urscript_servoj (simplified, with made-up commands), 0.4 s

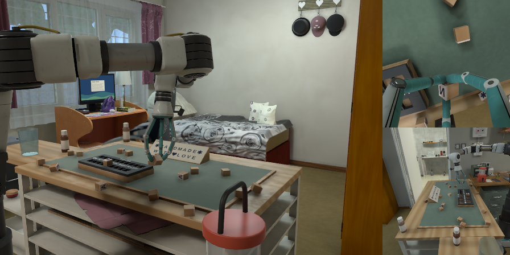R joints 94 40 -104 84 -81 88 4, 524 -180 94, -17 -4 -99, -77 -62 16, 20, tips 0 -7 200, 6 3 199, -31 18 202. Torso joints 488. Base. Camera -362 -863 398, 84 52 -17, 53 -85 0
servoj([1.6465, 0.7020, -1.8126, 1.4618, -1.4135, 1.5362, 0.0665])
rq_move(226)
set_thumb([0.000, -0.007, 0.200])
set_index([0.006, 0.003, 0.199])
set_middle([-0.031, 0.018, 0.202])
set_torso([0.488])
set_base([0.000, 0.000, 0.0000])

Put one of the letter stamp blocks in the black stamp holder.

servoj([1.5240, 0.8368, -1.6650, 1.6048, -1.3432, 1.1900, -0.1426])
rq_move(248)
set_thumb([0.000, -0.005, 0.200])
set_index([0.004, 0.003, 0.200])
set_middle([-0.028, 0.016, 0.202])
set_torso([0.486])
